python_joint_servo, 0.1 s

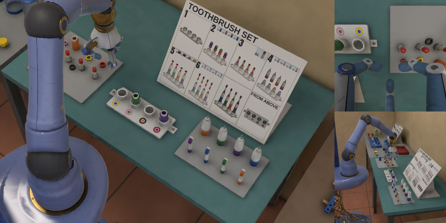R joints -36 29 -18 100 11 53 -46, 489 180 945, -1 0 -100, 50 86 -1, 38, tips 0 -27 132, 23 14 132, -23 13 132. Torso joints 530. Base. Camera -285 -560 2186, 48 31 -82, 58 -81 4
arm.servo_j([-0.631, 0.514, -0.307, 1.745, 0.187, 0.925, -0.797])
arm.gripper.move(0.038)
arm.move_thumb(0.000, -0.027, 0.132)
arm.move_index(0.023, 0.014, 0.132)
arm.move_middle(-0.023, 0.013, 0.132)
torso.move(0.530)
base.move(0.000, 0.000, 0.000)

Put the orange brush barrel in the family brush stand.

arm.servo_j([-0.709, 0.594, -0.312, 1.617, 0.216, 0.971, -0.722])
arm.move_thumb(0.000, -0.027, 0.133)
arm.move_index(0.023, 0.013, 0.132)
